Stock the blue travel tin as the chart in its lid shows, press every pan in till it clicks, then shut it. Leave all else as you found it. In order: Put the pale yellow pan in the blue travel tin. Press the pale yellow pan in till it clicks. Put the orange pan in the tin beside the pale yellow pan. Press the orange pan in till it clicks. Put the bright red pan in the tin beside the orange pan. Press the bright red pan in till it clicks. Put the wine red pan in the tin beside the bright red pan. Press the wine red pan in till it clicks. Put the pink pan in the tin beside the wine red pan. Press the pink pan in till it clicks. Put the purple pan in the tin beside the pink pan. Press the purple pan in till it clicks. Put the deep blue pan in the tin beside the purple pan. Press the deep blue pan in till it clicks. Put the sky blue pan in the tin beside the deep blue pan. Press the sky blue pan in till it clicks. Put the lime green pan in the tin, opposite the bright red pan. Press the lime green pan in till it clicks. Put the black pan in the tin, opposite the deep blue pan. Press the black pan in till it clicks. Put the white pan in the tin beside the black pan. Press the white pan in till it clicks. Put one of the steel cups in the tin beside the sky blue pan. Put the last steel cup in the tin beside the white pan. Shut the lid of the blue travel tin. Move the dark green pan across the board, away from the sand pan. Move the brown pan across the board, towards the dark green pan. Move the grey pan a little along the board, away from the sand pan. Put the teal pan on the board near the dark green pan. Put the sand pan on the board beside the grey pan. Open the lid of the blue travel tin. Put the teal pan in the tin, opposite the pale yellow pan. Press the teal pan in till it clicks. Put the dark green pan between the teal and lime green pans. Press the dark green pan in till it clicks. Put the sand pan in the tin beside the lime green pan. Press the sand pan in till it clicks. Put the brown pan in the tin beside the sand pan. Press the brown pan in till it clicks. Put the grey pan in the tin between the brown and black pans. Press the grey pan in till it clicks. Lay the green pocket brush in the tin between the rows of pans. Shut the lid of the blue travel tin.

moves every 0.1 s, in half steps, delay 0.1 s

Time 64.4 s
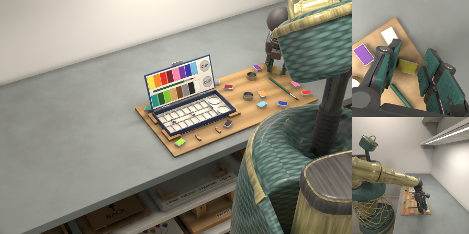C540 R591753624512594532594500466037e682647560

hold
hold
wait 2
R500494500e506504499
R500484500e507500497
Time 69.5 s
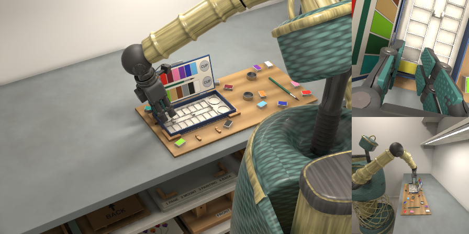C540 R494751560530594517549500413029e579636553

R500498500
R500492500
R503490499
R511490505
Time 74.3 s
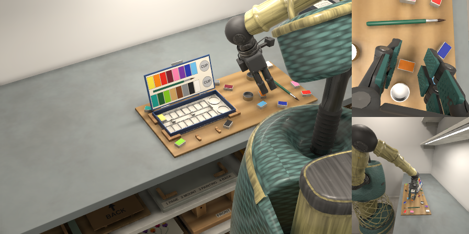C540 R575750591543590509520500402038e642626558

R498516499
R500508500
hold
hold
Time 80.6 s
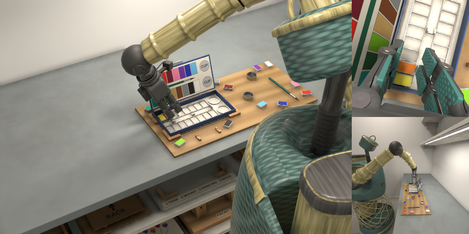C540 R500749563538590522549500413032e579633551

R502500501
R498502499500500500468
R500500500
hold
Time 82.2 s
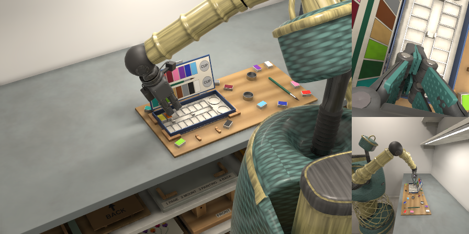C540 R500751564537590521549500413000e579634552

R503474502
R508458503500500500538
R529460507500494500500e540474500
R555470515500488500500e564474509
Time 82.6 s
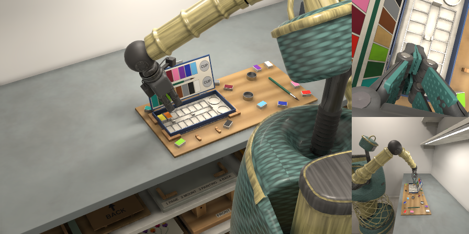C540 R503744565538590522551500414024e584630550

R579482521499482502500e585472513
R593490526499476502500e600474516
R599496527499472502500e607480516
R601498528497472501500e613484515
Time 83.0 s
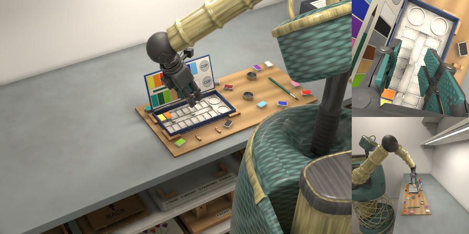C540 R519741569533591527563500422038e604624554

R599500527497470501500e614490513
R599500527497468501500e620494510
R602500527497466501500e625500506
R602498527497464501500e631504501
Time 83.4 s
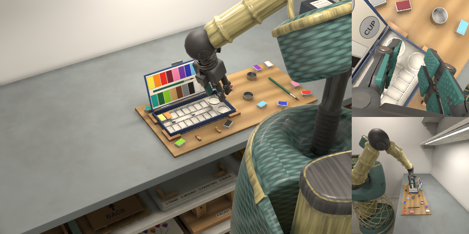C540 R541742575525591532579500439038e631623556

R598498526497464501500e634512497
R598500526497466501500e637520492
R599500527497466501500e640526487
R599498527497466501500e641532478
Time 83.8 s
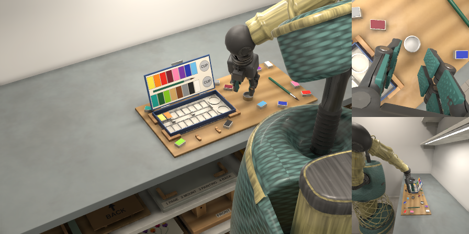C540 R563742581514592535593500462038e661627554

R599498527497466501500e641538471
R600500526497468498500e640546466
R602500527497470498500e637552459
R599502527498470499500e632558453
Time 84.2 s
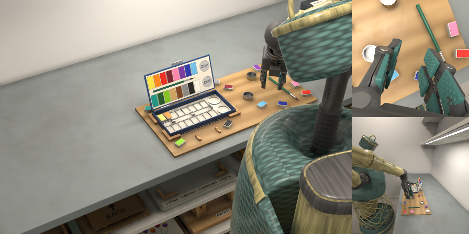C540 R585741587505593536599500487038e693638547

R598504526498474499500e622562449
R592508525498478499500e610566450
R572518519498484499500e579556464
R547524512498490499500e547540480
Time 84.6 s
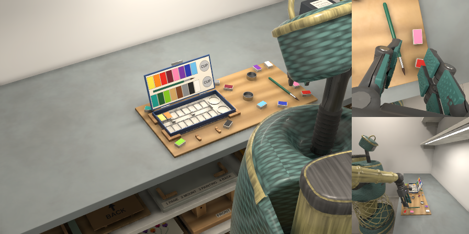C540 R607744593497594534600501507038e716651537

R520518506499494497500
hold
hold
R498498499
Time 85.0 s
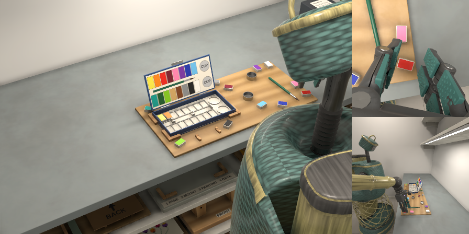C540 R610746594496594534599500510038e719654536

hold
hold
hold
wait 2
R497514501
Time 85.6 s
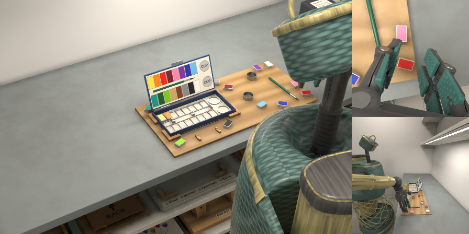C540 R610746594497594534600500510038e719654536

R494526501
R497530501
R498524499
R499516497
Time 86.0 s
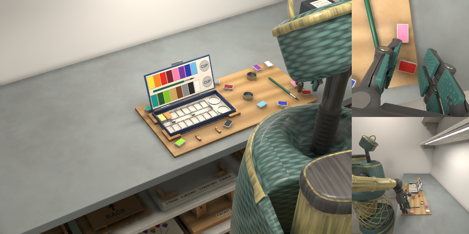C540 R609752594497594534600500510038e717654538

R500508500
hold
R500500500
R498500499500500500482
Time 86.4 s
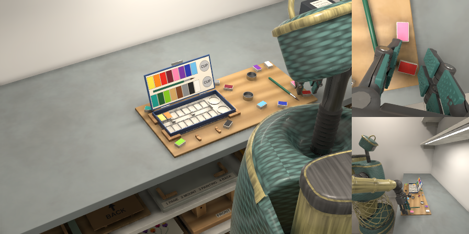C540 R609753594497594534600500510038e717655539

hold
hold
hold
hold
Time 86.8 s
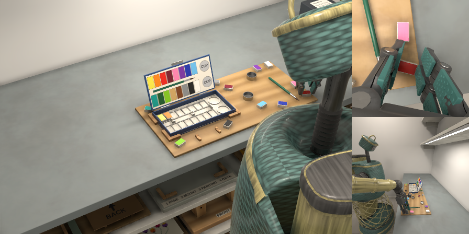C540 R609753594497594534600500510029e717655539

hold
R500492500
R500484500
R498468499e507496490
R492458497500502500500e502490489
R465456491500508500500e470466506
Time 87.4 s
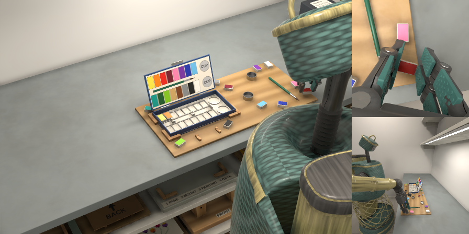C540 R609747594497594534600500509029e718653537

R434462483500516500500e432442527
R407476477500522500500e396428544
R395490474500526500500e375430551
R392498472500530500500e362438553
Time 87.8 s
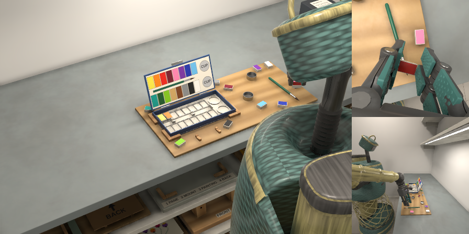C540 R594741590501594534600500496029e697639545

R392500472500534500500e361446547
R393500470501536503500e358454540
R393500470501536503500e358460530
R395500471500538500500e359468524
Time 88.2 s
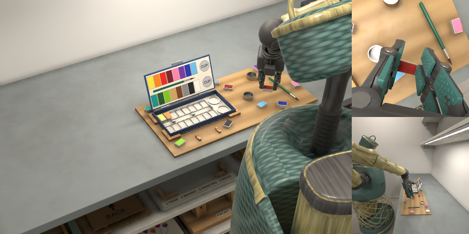C540 R571741584510594533596500471029e665628554

R396500472500538500500e363478519
R396500472499538502500e367482513
R395500471501538503500e371488506
R395500471502536501500e375496501
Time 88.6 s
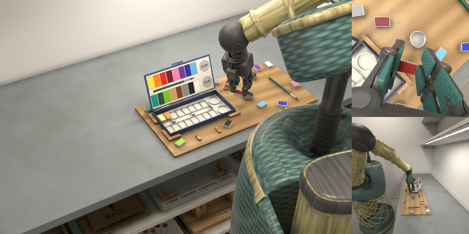C540 R548741578520594528583499444029e635624557

R395502471500536500500e377500498
R392500472499534502500e382504494
R392500472501534503500e386510492
R395504471502530501500e391516490
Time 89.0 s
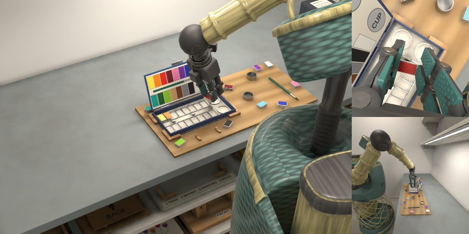C540 R525741571527594522565499424029e609625555

R401508473502526501500e397520489
R422520480499520502500
R447526486499512502500
R474518492
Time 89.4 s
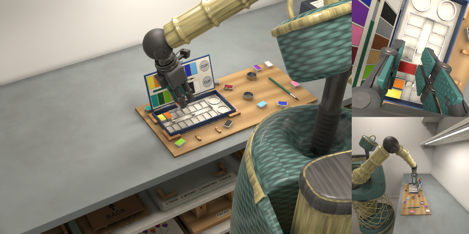C540 R506744566530594517550499413029e590630554

R492506497502502501500
hold
hold
hold
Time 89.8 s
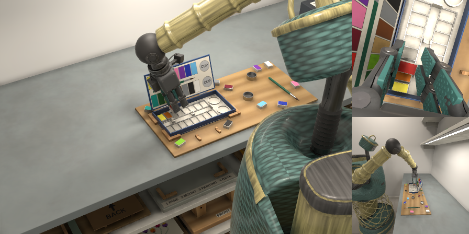C540 R504746565530594517549500413029e589630553

hold
R500510500
R500520500
R500522500
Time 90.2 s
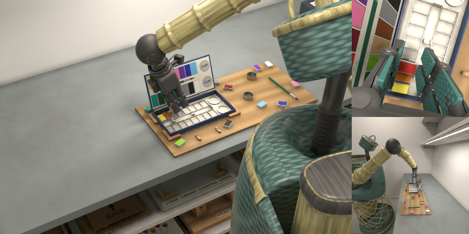C540 R503748566530594517549500413029e588631554

R500518500
R500514500
R500510500
hold
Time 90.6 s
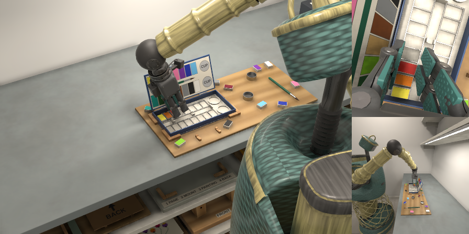C540 R504751566530594517549500413029e587632554

R498502499e503506507
Re503508507
hold
hold
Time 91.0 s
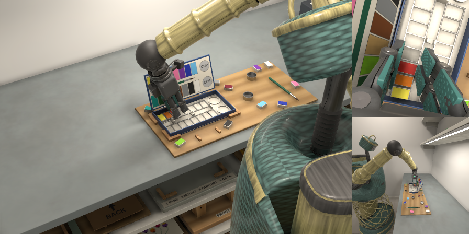C540 R504751566530594517549500413029e587633555

hold
R500500500
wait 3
R500500500500500500510
R500500500500500500503
R500498500
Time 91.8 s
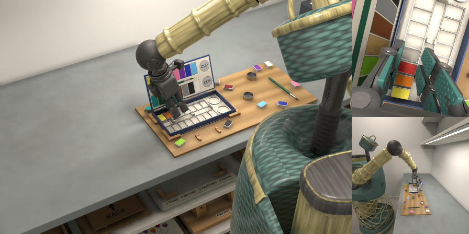C540 R504751566530594517549500413037e587633555

R500492500
R503488499
R509490504
R512494508
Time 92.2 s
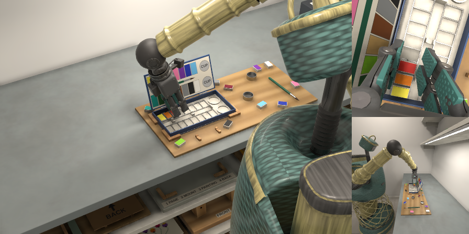C540 R504750566530594517549500413032e588632555

hold
hold
R501500498500500500468
hold
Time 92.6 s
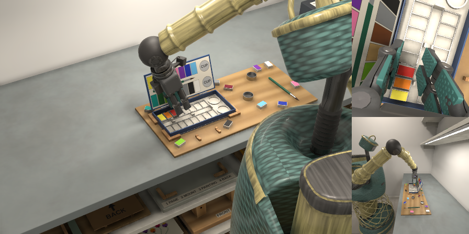C540 R505749567530594517549500413032e589632555

R500500500
hold
hold
R502510501
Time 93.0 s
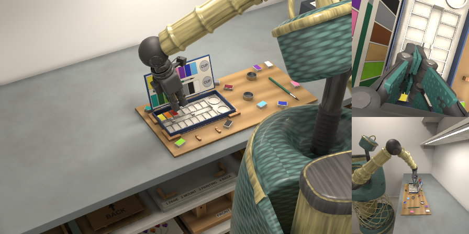C540 R505749567530594517549500413000e589632555

R502524501
R502526501
R500522500
R502524501
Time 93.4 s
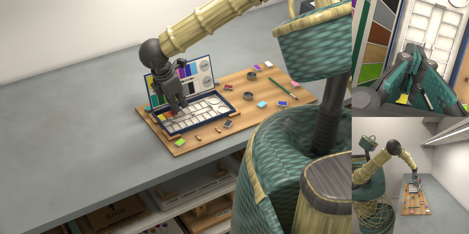C540 R506751567529594517549501413000e589632555

hold
hold
R500508500e498506503
R500492500
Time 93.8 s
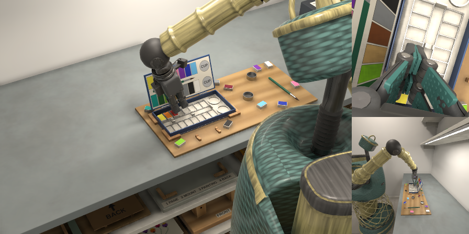C540 R506751567529594517549500413000e590633556

R502474501
R506460499500498500538
R524460497500494500500
R547468498500486500500e556474499
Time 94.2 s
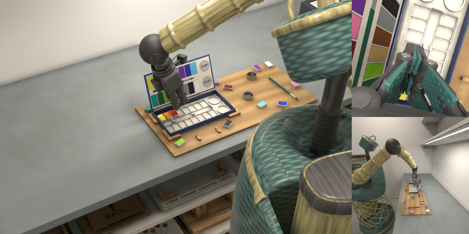C540 R507745567529594517550500413012e593629554

R573478498500478500500e579474504
R589488496500470500500e592478506
R588496501498468499500e592484506
R580498510498468499500e588490505
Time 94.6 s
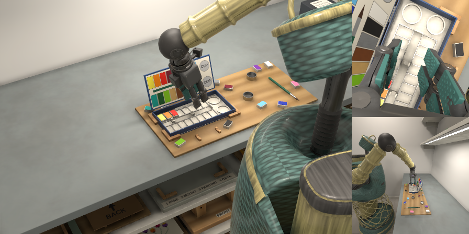C540 R523741566525594523565501424038e612624555

R567500525499470497500e580498510
R558500539501470498500e576506512
R548500551500470500500e569512515
R538500561500470500500e566518517
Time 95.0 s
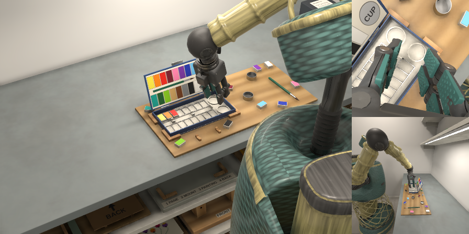C540 R537741573520594528581500441038e629625557

R529500572501468498500e559524520
R524502580501466498500e556530520
R521504588500468500500e553532521
R523508589500470500500e549534520
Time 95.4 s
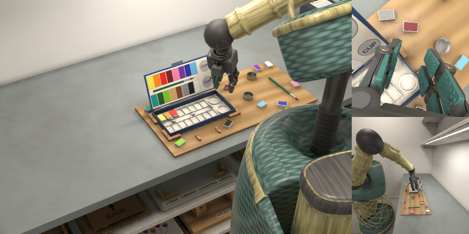C540 R544742591512594532594500465038e642631562

R519518570500476500500e534532520
R511524545501486498500e518526517
R503516521503494499500e505514511
R499506504e501504503
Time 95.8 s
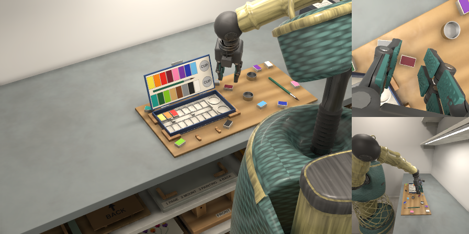C540 R547746602508594533597500477038e647637566

Re501498498
R501500498500500500500
R500500500
R500502500500500500496
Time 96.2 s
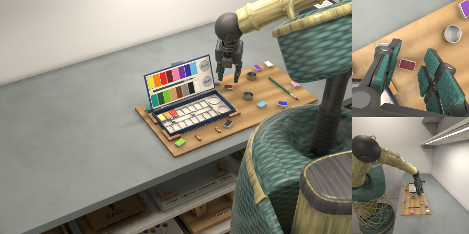C540 R547746603508594533597500477038e647637565

R500508500
R503516499500498500500
R503522499
R501522498
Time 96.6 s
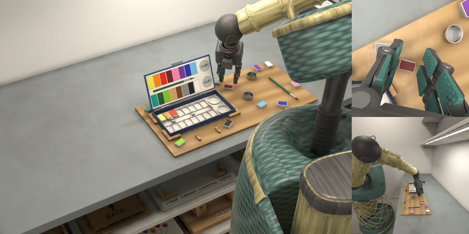C540 R547748603508594533598500478034e647638566

R498520499
R498516499
R500510500
R500506500
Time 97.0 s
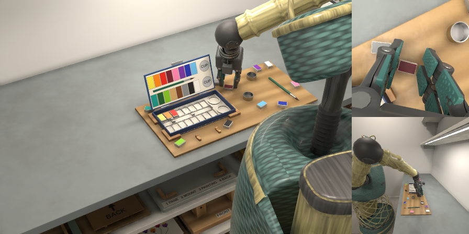C540 R547752602508594533598500478034e645639567

hold
hold
R500500500500500500486
hold
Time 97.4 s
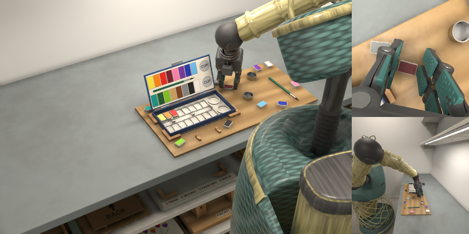C540 R547753603508594533598500478034e645639567

hold
hold
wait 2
R500492500
R500484500
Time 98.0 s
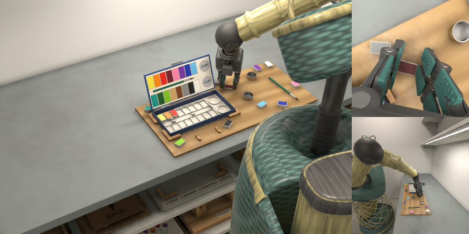C540 R547753603508594533598500478029e645639567

R498470499e509492494
R501460496500502500500e514488490
R507456478500508500500e513476480
R516460458500516500500e510468473
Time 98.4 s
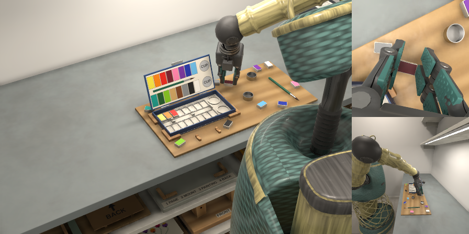C540 R548746602508594533597500477029e648635564

R516472443500520500500e502468475
R509490439498524499500e491472482
R488500442498526499500e464478488
R466500446500528500500e441480492
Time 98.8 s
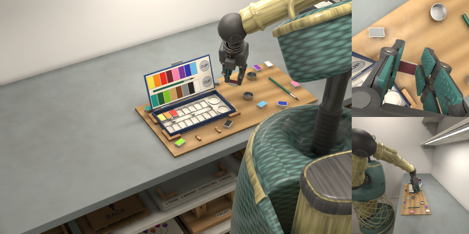C540 R549741588513594531591500459029e645629560

R447500453500530500500e421484493
R436502460500532500500e410488495
R428502467500534500500e404494496
R426500468500536500500e405498495
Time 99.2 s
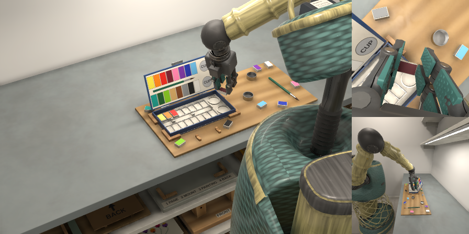C540 R538741580520594528581500441029e627626559

R423500468499536502500e407502491
R422502470499534502500e408504490
R416504468500534500500e406508490
R417510466500532500500e406514490
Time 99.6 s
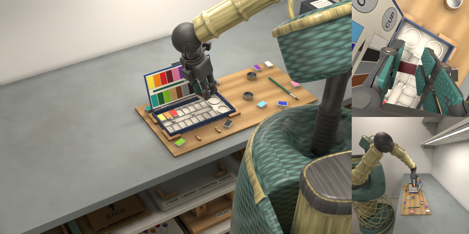C540 R521742573527594521562500422029e606627556

R434520473500522500500e425518494
R457526481502514501500e449518497
R479518491e476510501
R495506497499502502500e494502501
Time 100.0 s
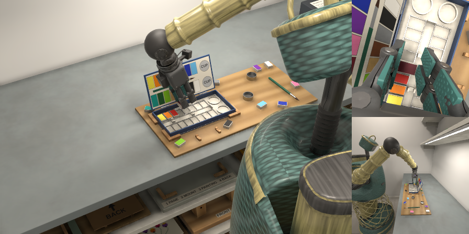C540 R508746568530594517549500413029e593630555

Re502500501
hold
hold
hold
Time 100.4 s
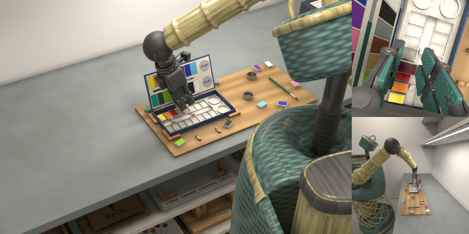C540 R508746568530594516549500413029e594630556

R499510502
R498520503
R498522503
R500518500
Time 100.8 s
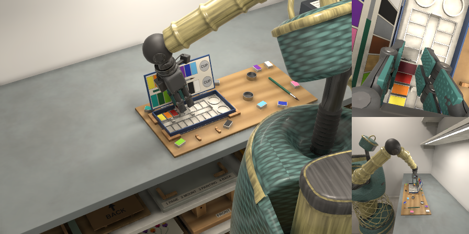C540 R508749569530594516549500413029e592632556

R501512498
R500508500
R500506500
hold
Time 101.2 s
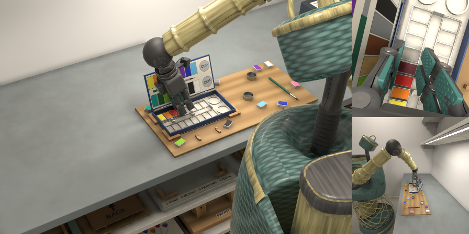C540 R508752568530594517549500413029e591633557

R500502500
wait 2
R500502500500500500510
R500502500500500500503
R500498500
R500490500
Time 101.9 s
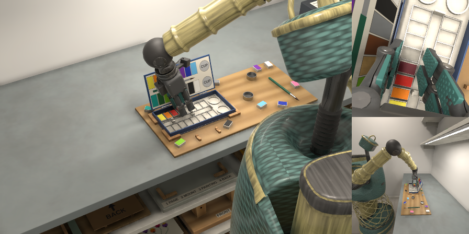C540 R508752568530594516549500413031e591633557

R503486502
R510488507e517498504
R513492506
hold
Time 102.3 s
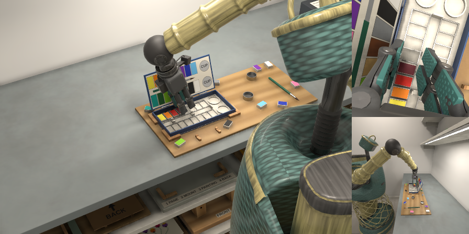C540 R510749570530594516549500413032e594632557

hold
R498500499500500500468
hold
hold
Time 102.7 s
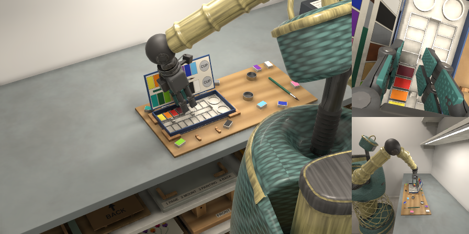C540 R510749570530594516549500413022e594632557

R500500500
R500502500
R502514501
R502524501
